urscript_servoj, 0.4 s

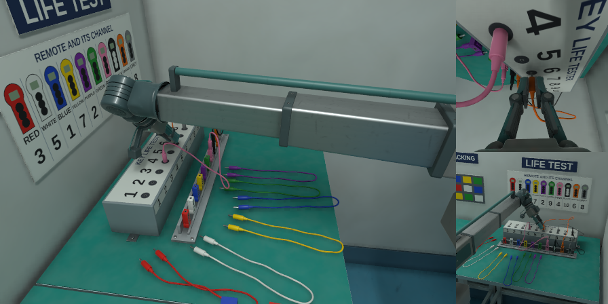R joints -82 92 226 226 -40 -96 93, 324 860 126, 62 -18 -77, 25 97 -2, 11. Torso joints 579. Base. Camera -385 571 538, 83 15 -53, 16 -99 -4
servoj([-1.4240, 1.6045, 0.226, 0.226, -0.6972, -1.6838, 1.6186])
rq_move(227)
set_torso([0.579])
set_base([0.000, 0.000, 0.0000])

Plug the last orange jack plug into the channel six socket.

servoj([-1.4228, 1.5879, 0.226, 0.226, -0.6905, -1.6726, 1.6274])
rq_move(254)
